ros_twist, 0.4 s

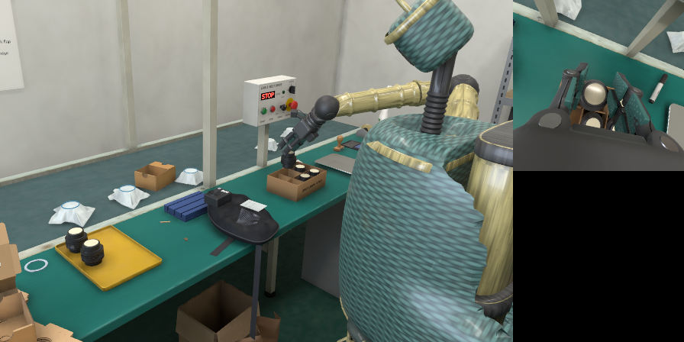R 708 -275 931, 63 11 -77, 16 -99 0, 42. Base. Camera -347 876 1462, 67 -63 -38, -67 -74 4

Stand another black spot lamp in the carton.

twist: {linear: {x: 0.006, y: -0.051, z: -0.019}, angular: {x: 0.01, y: 0.00, z: -0.05}}
gripper: {position: 0.032}
cmd_vel: {linear: {x: 0.000, y: 0.000}, angular: {z: 0.000}}
